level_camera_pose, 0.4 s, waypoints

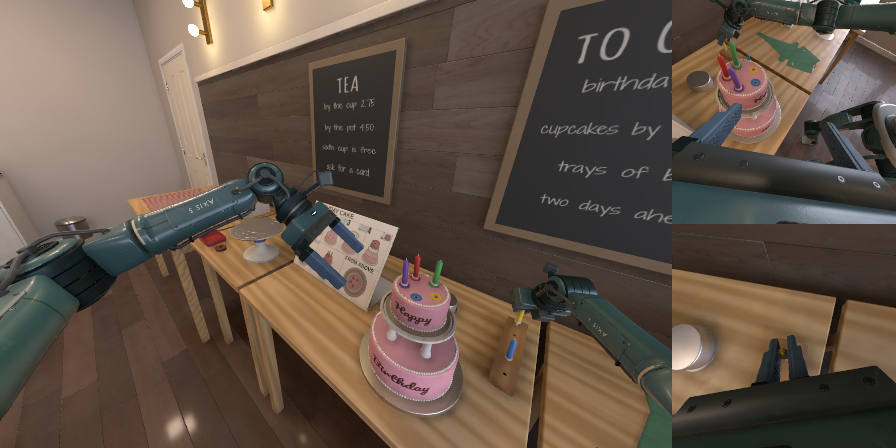R 545 494 505, 18 81 56, 96 0 -29, 11. L 23 230 352, 73 64 -26, -34 0 -94, 110. Base. Camera 575, 0 40 92, 100 0 0
R636624376518581556596500471011 L506557338573564474466500406110 B500500500

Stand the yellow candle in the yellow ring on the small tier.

R632604375518580557596499472000 L506557338572564473465500406110
